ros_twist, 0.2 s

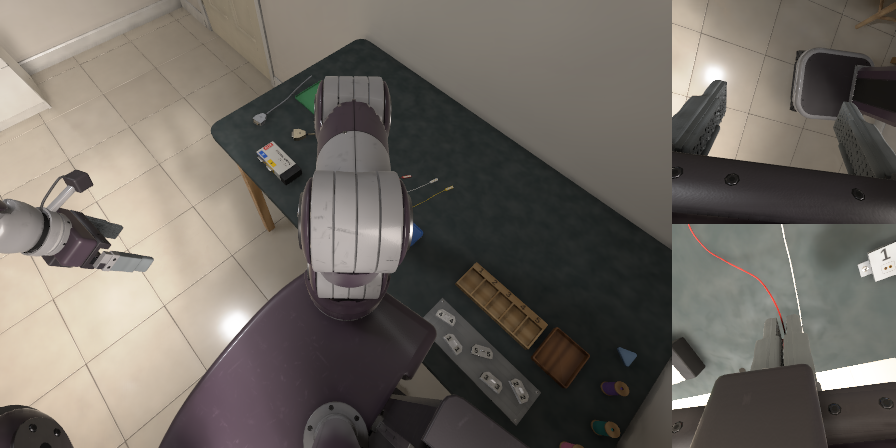R 226 -416 89, 16 -22 -96, -87 44 -24, 7. L 423 -7 312, -9 -35 -93, -100 6 7, 94. Camera -20 -52 868, 27 -36 -90, -80 -60 0

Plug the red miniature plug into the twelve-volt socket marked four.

right_twist: {linear: {x: -0.184, y: -0.015, z: 0.011}, angular: {x: -0.31, y: 0.12, z: 0.17}}
right_gripper: {position: 0.000}
left_twist: {linear: {x: 0.000, y: 0.000, z: 0.000}, angular: {x: 0.00, y: 0.00, z: 0.00}}
left_gripper: {position: 0.094}
